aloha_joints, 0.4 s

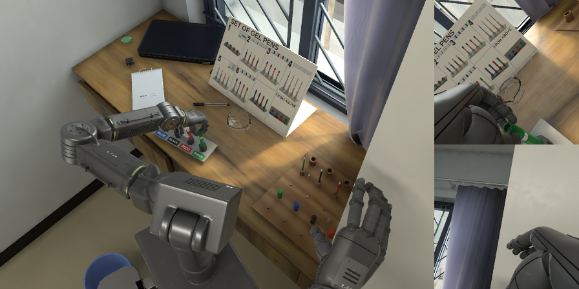R joints 54 143 14 123 -5 22 -154, 234 -121 1640, 53 74 -42, 65 -3 76, 81, tips 13 -10 103, 18 89 104, 3 90 105, -11 90 102, -24 88 86. L joints 85 121 -112 114 73 -27 10, 298 556 1005, 4 4 -100, -98 -18 -5, 11, tips 12 -28 104, 20 -51 105, 5 -52 106, -8 -34 54, -18 -33 49. Torso joints 841. Base. Camera 5 -276 2165, 22 53 -82, 87 -49 -8
[1.492, 2.112, -1.949, 1.981, 1.270, -0.463, 0.175, 0.13, 0.012, -0.028, 0.104, 0.020, -0.051, 0.105, 0.005, -0.052, 0.106, -0.008, -0.034, 0.054, -0.018, -0.033, 0.049, 0.950, 2.503, 0.244, 2.146, -0.088, 0.376, -2.688, 1.00, 0.013, -0.010, 0.103, 0.018, 0.089, 0.104, 0.003, 0.090, 0.105, -0.011, 0.090, 0.102, -0.024, 0.088, 0.086, 0.841, 0.000, 0.000, 0.000]

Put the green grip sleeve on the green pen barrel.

[1.498, 2.094, -1.997, 1.964, 1.227, -0.424, 0.207, 0.11, 0.012, -0.030, 0.104, 0.019, -0.050, 0.105, 0.005, -0.050, 0.105, -0.008, -0.034, 0.055, -0.018, -0.033, 0.049, 0.950, 2.504, 0.244, 2.146, -0.088, 0.376, -2.688, 1.00, 0.013, -0.010, 0.103, 0.018, 0.089, 0.104, 0.003, 0.090, 0.105, -0.011, 0.090, 0.102, -0.024, 0.088, 0.086, 0.842, 0.000, 0.000, 0.000]
